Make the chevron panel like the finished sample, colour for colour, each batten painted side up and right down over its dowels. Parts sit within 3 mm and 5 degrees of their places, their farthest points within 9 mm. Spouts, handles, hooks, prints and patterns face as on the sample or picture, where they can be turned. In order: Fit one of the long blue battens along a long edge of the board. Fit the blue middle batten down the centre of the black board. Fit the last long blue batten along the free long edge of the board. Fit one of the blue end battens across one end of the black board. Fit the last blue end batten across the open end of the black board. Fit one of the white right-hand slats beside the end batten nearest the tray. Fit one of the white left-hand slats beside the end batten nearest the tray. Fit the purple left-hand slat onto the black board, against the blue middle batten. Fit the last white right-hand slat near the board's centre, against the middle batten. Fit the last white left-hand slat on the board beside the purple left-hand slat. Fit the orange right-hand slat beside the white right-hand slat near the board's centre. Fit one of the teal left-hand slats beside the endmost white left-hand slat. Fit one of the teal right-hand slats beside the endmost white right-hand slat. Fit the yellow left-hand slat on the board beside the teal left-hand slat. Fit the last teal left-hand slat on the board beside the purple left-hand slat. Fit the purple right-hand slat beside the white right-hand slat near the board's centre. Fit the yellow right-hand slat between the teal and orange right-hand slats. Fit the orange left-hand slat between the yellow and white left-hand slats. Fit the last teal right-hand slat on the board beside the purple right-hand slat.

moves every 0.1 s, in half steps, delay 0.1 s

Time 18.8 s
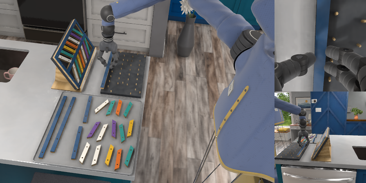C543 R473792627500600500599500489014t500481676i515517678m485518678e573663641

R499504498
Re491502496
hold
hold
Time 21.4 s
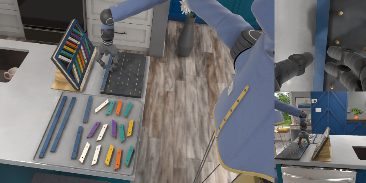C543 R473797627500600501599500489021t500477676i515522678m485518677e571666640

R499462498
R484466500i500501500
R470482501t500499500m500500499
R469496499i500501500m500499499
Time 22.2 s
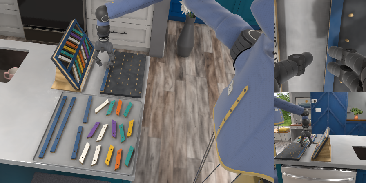C543 R467793628500600501599500489025t500476676i515523678m485523678e567664638

R502510496
R501506497
Ri500501501m500501501
Ri500502501
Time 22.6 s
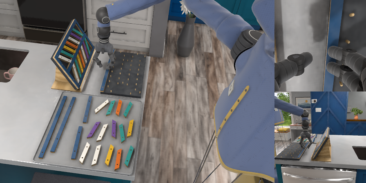C543 R467794628500600500599500489025t500475676i515522677m485523677e567666638

hold
R502504496
R502494496i500501501m500501501
R502480495i500502502m500501502e499488498
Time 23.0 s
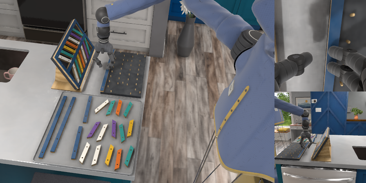C543 R467794628501600500599499489025t500475676i515523677m485523677e566666638

R503456485i500501501e502480499
R507438468i500499500m500499500
R509440440m500499499
R509454414
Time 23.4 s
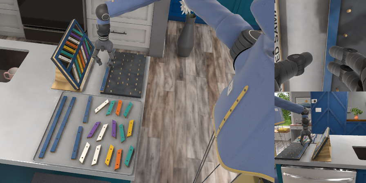C543 R467787625500600500599500489027t500475676i515525679m485524679e569661638

R503470400
R499484393501502497500e462494478
R493494391e455494473
R491496390e450496469
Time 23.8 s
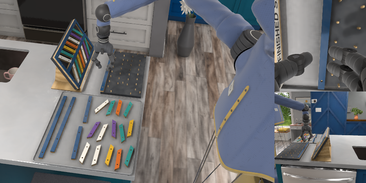C543 R468780604500600501599500489026t500475676i515524679m485523678e565659636

R487496392e449500467
R481496394e444504463
R475498395e438502455
R470498395e435504450
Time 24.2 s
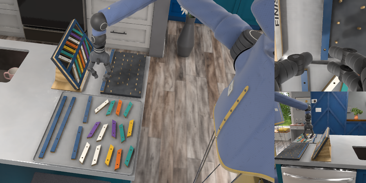C543 R464780580500600501599500488026t500475676i515524679m485523678e553657628

R465498398e435504447
R459496399498502501500e435504443
R455496401e435506438
R453498405e434508432
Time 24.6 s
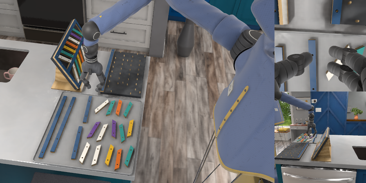C543 R456780558500600500599500488026t500475676i515524679m485523678e539657616

R448498408
R442496411501500502500
R440496410
R437498414
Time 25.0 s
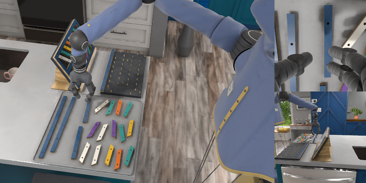C543 R445780540501600500599499487026t500475676i515524679m485523678e524658599

R439498422
R442496430e453508421
R452496444e464504433
R461496455499502503500
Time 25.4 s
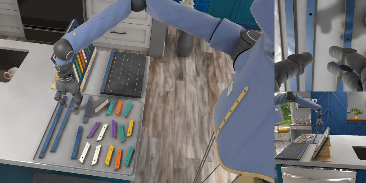C543 R430780520501600500599499487026t500475676i515524679m485523678e512659581

R475500473
R487502485
hold
hold
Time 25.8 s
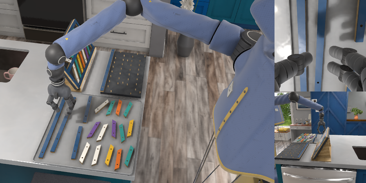C543 R423781513500600500599500486026t500475676i515524679m485523678e508660573

hold
R502512496
R502526496
R503532498
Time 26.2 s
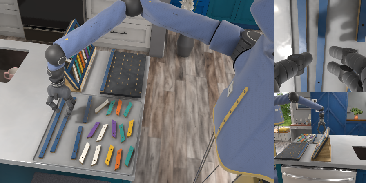C543 R423782513500600500599500486026t500475676i515524679m485523678e508661573

R502530499
R503532498
R502532496
R502530496
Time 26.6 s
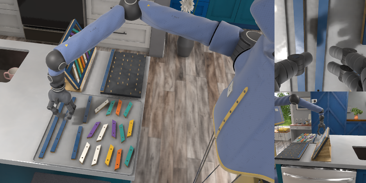C543 R423790513500600500599500487026t500475676i515524679m485523678e507666572

R503528498
R504528500
R502526499
R501520497
